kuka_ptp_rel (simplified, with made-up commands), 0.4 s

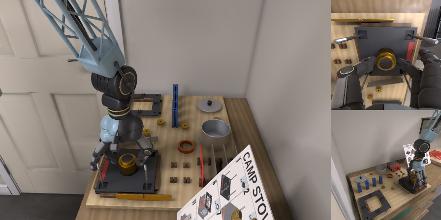R joints 17 41 27 127 -50 23 -118, 559 56 71, 0 0 -100, -98 17 0, 49, tips 0 -37 175, 30 95 176, 0 35 178, -30 95 176. Torso joints 588. Base. Camera 646 -483 634, 5 81 -58, 100 -7 -2

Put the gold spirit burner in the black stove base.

PTP_REL {A1 -0.92, A2 0.74, A3 -1.11, A4 -0.12, A5 -0.92, A6 -0.89, A7 0.90}
GRIP(34.7)
